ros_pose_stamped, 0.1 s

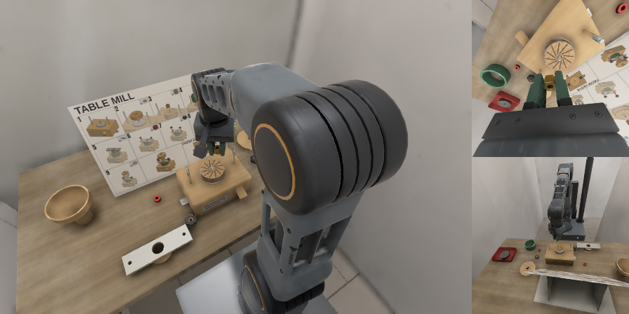R 399 -44 200, 0 -1 -100, 56 83 -1, 19. Base. Camera 6 127 662, 56 -33 -76, -51 -86 0
pose: {position: {x: 0.3986, y: -0.0444, z: 0.2002}, orientation: {x: -0.294, y: -0.956, z: 0.004, w: 0.001}}
gripper: {position: 0.0190}
base: {forward: 0.0000, left: 0.0000, turn_left: 0.000}

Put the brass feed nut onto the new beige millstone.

pose: {position: {x: 0.4102, y: -0.0304, z: 0.1841}, orientation: {x: -0.205, y: -0.979, z: 0.000, w: 0.000}}
gripper: {position: 0.0004}
